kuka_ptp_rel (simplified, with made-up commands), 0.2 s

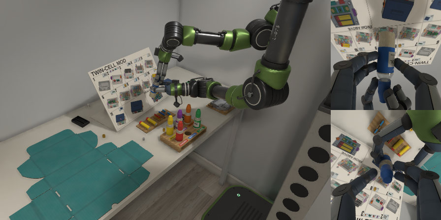R joints -45 32 64 -39 -82 -87, 571 182 1048, 14 18 -97, -74 67 2, 31, tips 0 -25 146, 12 23 147, -12 23 146. L joints -23 -6 76 -93 -68 2, 574 193 998, 96 10 -26, -5 98 19, 25, tips 0 22 146, 12 -21 146, -12 -21 146. Torso joints 829. Base. Camera -121 891 1545, 55 -61 -57, -73 -69 3

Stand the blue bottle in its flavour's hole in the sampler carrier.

R: PTP_REL {A1 1.38, A2 -3.96, A3 5.34, A4 6.74, A5 13.57, A6 -22.82}
R: GRIP(31.5)
L: PTP_REL {A1 1.33, A2 -0.97, A3 1.21, A4 -1.03, A5 3.35, A6 -0.53}
L: GRIP(10.0)
